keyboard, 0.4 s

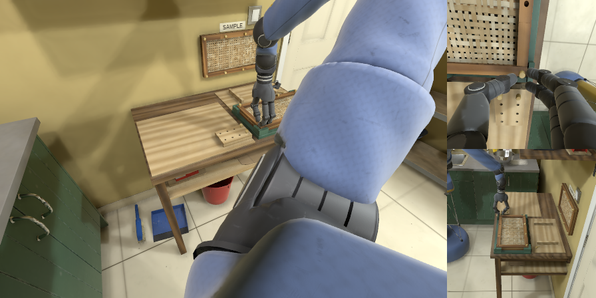R 165 498 744, 4 100 -2, 44 -4 -90, 16, tips 0 -20 177, 15 19 178, -15 19 178. Base. Head -63 42. Camera 583, 0 67 74, 100 0 0

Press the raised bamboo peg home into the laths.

> d14 r12 s15 i2 q1 j2
